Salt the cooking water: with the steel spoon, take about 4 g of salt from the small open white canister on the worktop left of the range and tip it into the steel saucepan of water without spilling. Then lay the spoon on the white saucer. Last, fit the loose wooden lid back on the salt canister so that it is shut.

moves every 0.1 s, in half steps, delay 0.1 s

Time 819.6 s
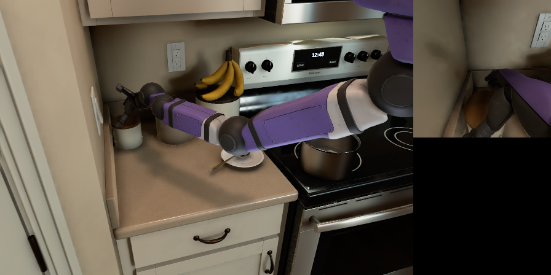C530 R421621505435575511502488599093t515479616i521613613m504614618r487614614l471610592e517592417

hold
hold
R500502500
R500506500
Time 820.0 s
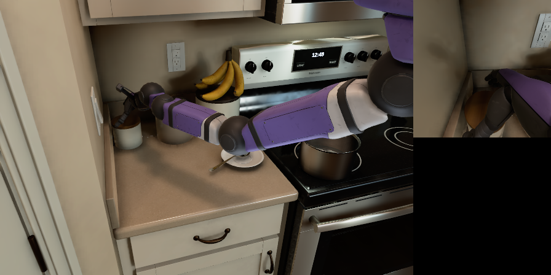C530 R421620505435575511502488599093t515481617i521613613m504614618r487614614l471610592e517592417

R500512500
R500518500
R500522500
R500520500
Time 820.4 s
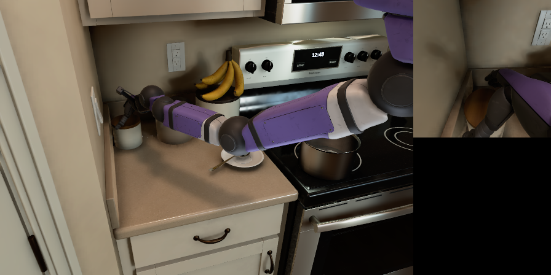C530 R421623505435575511502488599093t515481617i521613613m504614618r487614614l471610592e517592417

R500516500
hold
hold
hold
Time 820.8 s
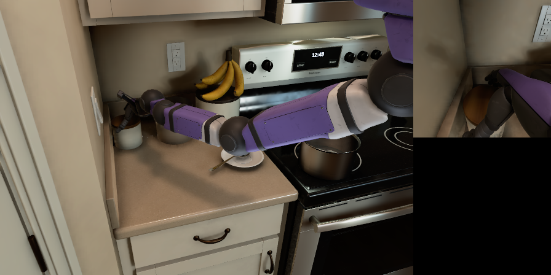C530 R421626505435575511502488599093t515481617i521613613m504614618r487614614l471610592e517592417

Rt500508505i500492505m500492505r500492505l500492506
Rt500512505i500489506m500488505r500489505l500490507
Ri500489506m500488504r500488504l500490506
Ri500490504m500501499r500501499l500495503
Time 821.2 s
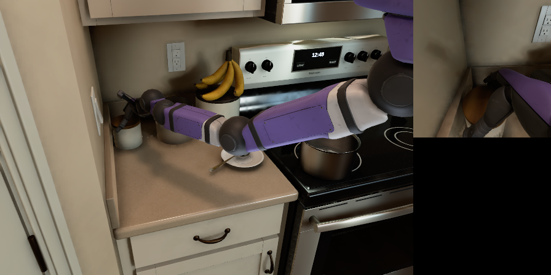C530 R421626506435575511503488599093t515489621i521605618m504608621r487608618l471603598e517592418

Rt500503500i500497501
Rt500491496i500499500l500497502
Rt500500499i500498501m500498501l500498501
Rt500520503i500488503m500492502r500499500
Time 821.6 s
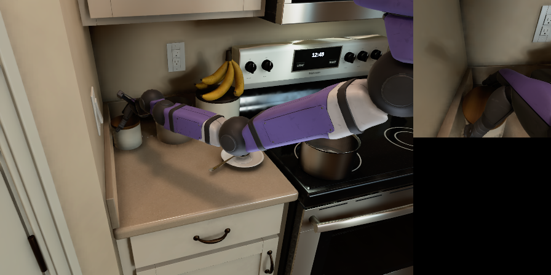C530 R421626505435575511502488599093t515488620i521600620m504610620r487610616l471598600e517592417

Rt501541502i499480503m500488502r500496501
Rt500495500i500502500m500501500r500494503l500499501
Rt499503500i500499500m501494501r500502499l501500500
Rt498518501i500495501m501488503r501498501l501499500
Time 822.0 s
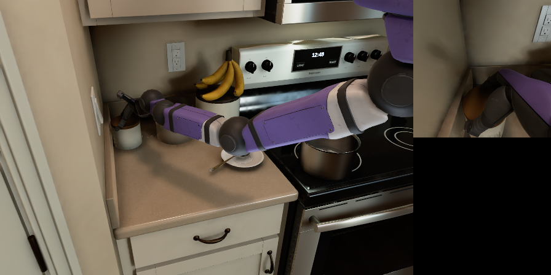C530 R421626505435575511502488599089t517495623i521590623m503609621r487609617l471598601e517593417

Rt499532500i500485501m501488502r501498501l500499501
Rt498527500i500489501m500489502r500498501l500499500
Rt498529499i500491500m500482503r500497501l500503498
Rt497525500i499496500r500495502l501499501
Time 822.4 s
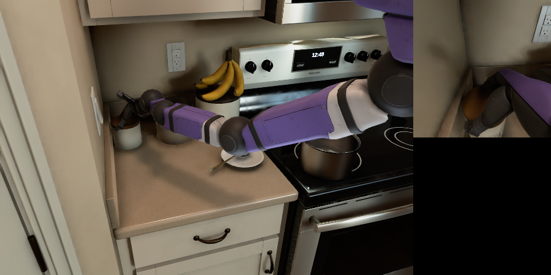C530 R421626505435575511502488599082t517498623i521580624m504609621r487610617l472598600e517593417

Rt497522500i499498500m501482503r501496501l501497501
Rt496520500i499501500m501484503l500499501
Rt496519500i500503500m502483502r501497501
Rt496518501m502484503r501499500l500505497
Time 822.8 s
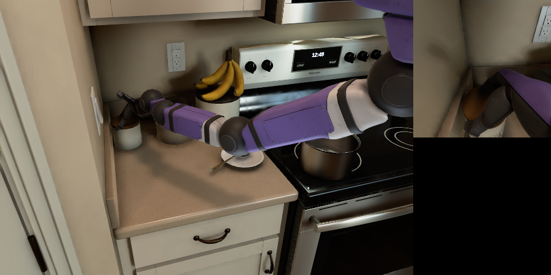C530 R421626505435575511502488599081t516497623i521578624m503609621r487609617l472598600e517593417

Rl500501500
Rt496517501m501485503l500499500
Ri500498500m501486502r500501500l500499500
Rt496519500i500497500l500502499
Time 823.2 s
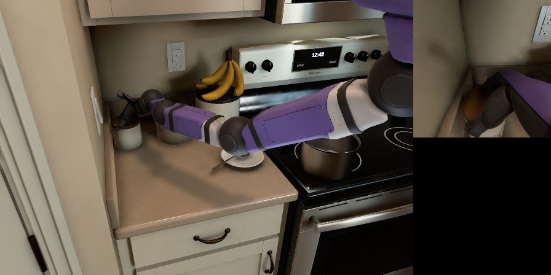C530 R421626505435575511503488599083t516497623i521581624m504608622r488609616l472599600e517593417

Rl500505497
hold
Rt497516501i499500500r499498501l500501500
Rt497514501i499501500m501488502l500499501
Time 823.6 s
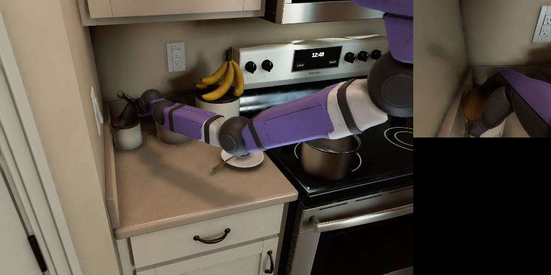C530 R421626505435575511503488599082t515497623i521579624m504609622r488611616l472603597e517592417

Rt497512501i500502500m501489502r500499501
Rt497512501m501487502
R500498500t497513501i500501500m500486502r500499501l500499501
R500494500t497514501r500496501
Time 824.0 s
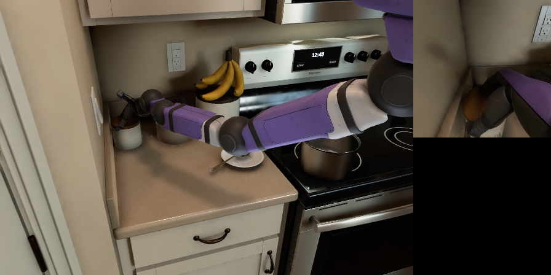C530 R421626505435575511503488599083t515496623i521581624m504609622r488610617l472602598e517592417

R500492500t497516501i500498500r500495502
R500492500t498518501m501485502
R500490502t499520501i500497500r500499500l500499501
Rt502519501i500499500m499490502r500497501
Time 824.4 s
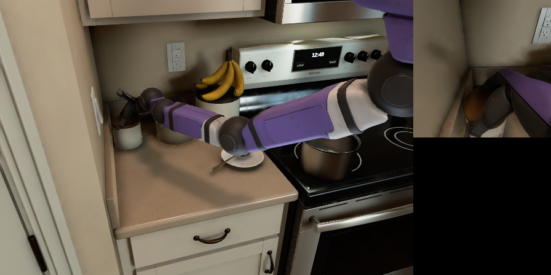C530 R421624505435575511502488599076t513499623i521579624m505602623r487610617l472601599e517592417

Rt502515500
Rt501509500i500503500m499495500r501497501
Rt499505500i500505500m500495500r501497501
Rt498501500i500506500m500496500
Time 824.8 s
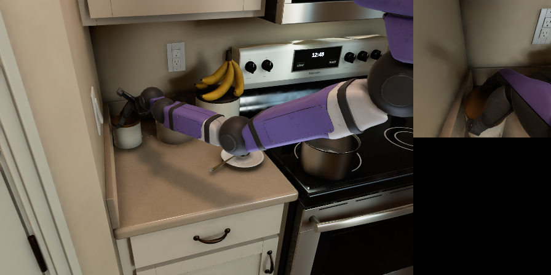C530 R421624505435575511502488599076t515500623i521581624m504602623r487610617l472600599e517592418

Rt498501500r501499500
Rt498501500i500503500m500499501
Rt501501500i500502500m499499500r501501500
Rt501501500i500502500m499500500r500501499
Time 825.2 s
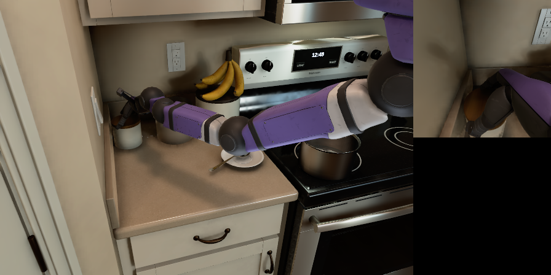C530 R421624505435575511502488599080t514497622i521585623m505600623r487610617l472600599e517592417

Rt501501500r500501500
R502504500t500501500r500499500
R502506500i500501500r500501500
R500508500t500501500r500499500
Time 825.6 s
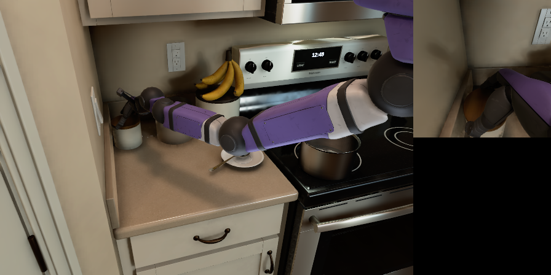C530 R421624505435575511502488599082t515496622i521586623m505599623r488610617l472600599e517593417

R500510500i500501500r500501500
R502510500t499500500m499501500
hold
Rt499500500r500498501
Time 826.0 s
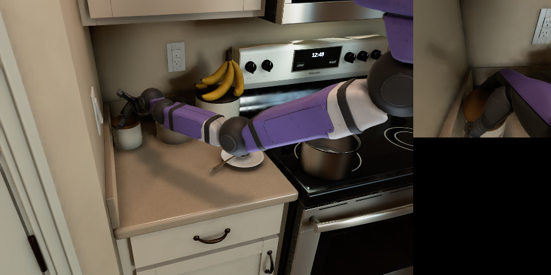C530 R421624506435575511503487599083t516495622i521587623m505600623r488611617l472600599e517593417

hold
Ri500501500
Rt499498500i500505499m498504499r500500499l500502499
Rt497493498i500516495m498509497r500503498l500506496
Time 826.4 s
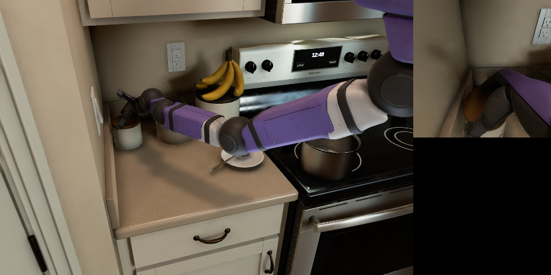C530 R421625506435575512503487599084t516495622i521588623m506600623r488609617l472600599e517593417

Rt500487496i500520493m498512496r500505497l500509493
Rt498488495i500519492m498512495r500505497
Ri500512494m499509496
Rm500504498l500502498
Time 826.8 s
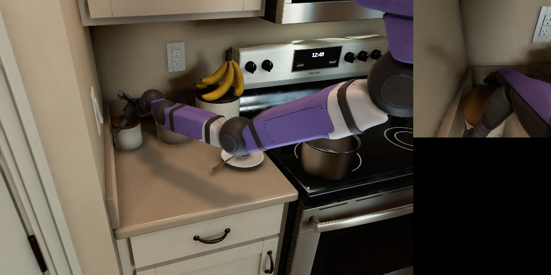C530 R421626505435575511502488599093t514482618i521609616m504612618r488614614l472609593e517593417

Rt502499499m500501500
hold
Rt502500500
hold
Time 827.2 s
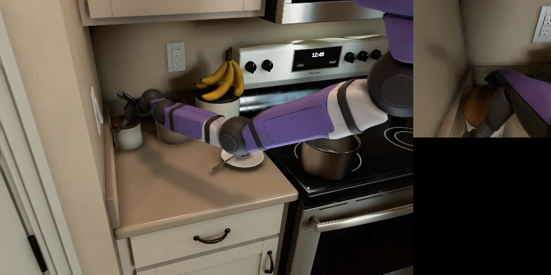C530 R421626505435575511502488599093t515481617i521613614m504615617r488615614l472610592e517593418

hold
hold
hold
R500498500
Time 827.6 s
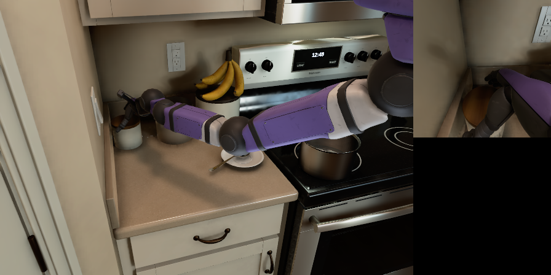C530 R421626505435575511502488599093t515481617i521613614m504615617r488615614l472610592e517593418

R500490500
R500480498
R505468495
R512460490
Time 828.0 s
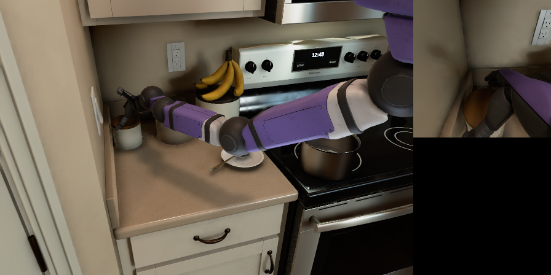C530 R421622505435575511502488599093t515481617i521613614m504615617r488615614l472610592e517593417

R525458479
R535458469
R547464458
R553466455
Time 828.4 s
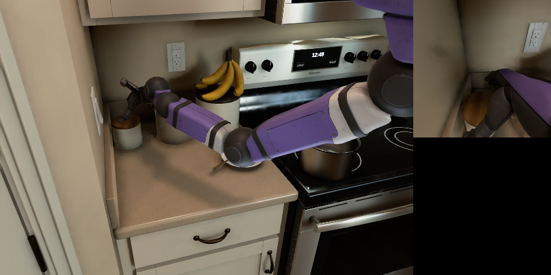C530 R428612499435575511503488599093t515481617i521613614m504615617r488615614l472610592e521601412

R560472450
R563478447
R561482446
R558486448
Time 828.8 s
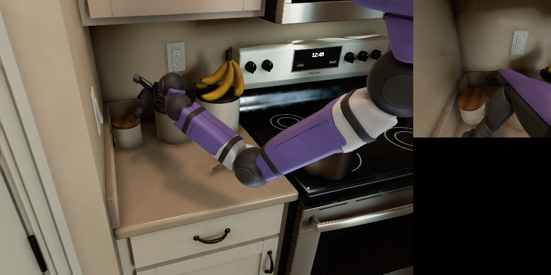C530 R440607489435575511503488599093t515481617i521613614m504615617r488615614l472610592e526608407

R546488460500500500500
R530492472
R516496488
R505500495
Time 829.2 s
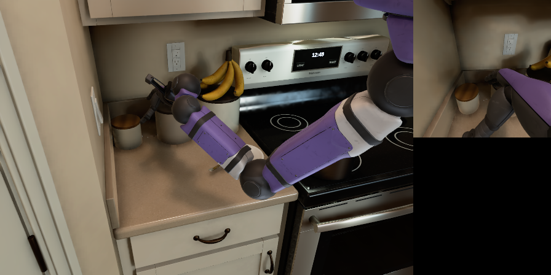C530 R449605481435575511503487599093t515481617i521613614m504615617r488615614l472610592e529614401

hold
hold
hold
hold
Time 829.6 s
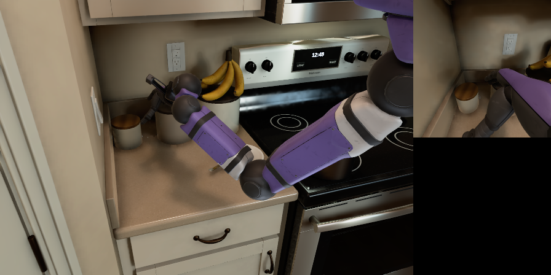C530 R449605481435575511503488599093t515481617i521613614m504615617r488615614l472610592e529614401

hold
hold
hold
hold
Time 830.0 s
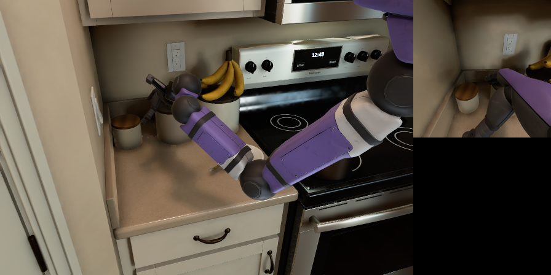C530 R449605481435575511503488599093t515481617i521613614m504615617r488615614l472610592e529614401

hold
hold
hold
hold
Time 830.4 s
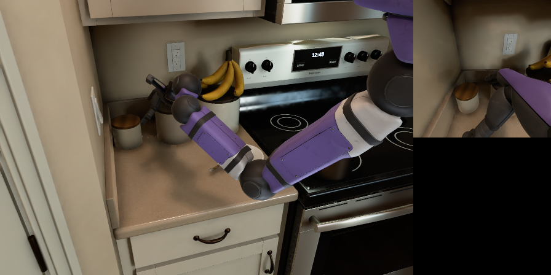C530 R449605481435575511503488599093t515481617i521613614m504615617r488615614l472610592e529614401

hold
hold
hold
hold
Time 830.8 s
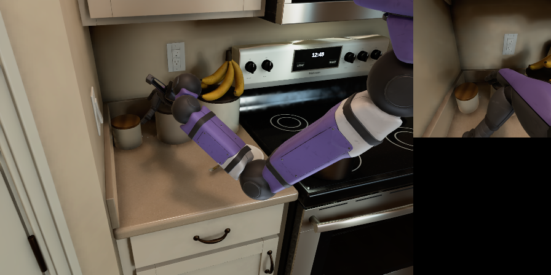C530 R449605481435575511503488599093t515481617i521613614m504615617r488615614l472610592e529614401

done
